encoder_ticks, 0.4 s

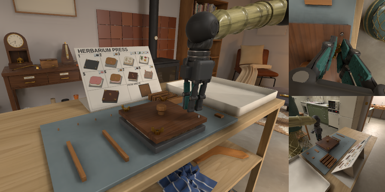R joints 106 63 68 124 92 80 -166, 601 -283 932, -1 0 -100, -71 70 0, 12. Torso joints 639. Base. Camera 539 235 1140, 39 -86 -34, -91 -42 1
3255,2766,2823,3459,3095,2959,160,12,639,0,0,2048

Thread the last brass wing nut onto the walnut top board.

3251,2792,2821,3481,3084,2961,160,0,639,0,0,2047
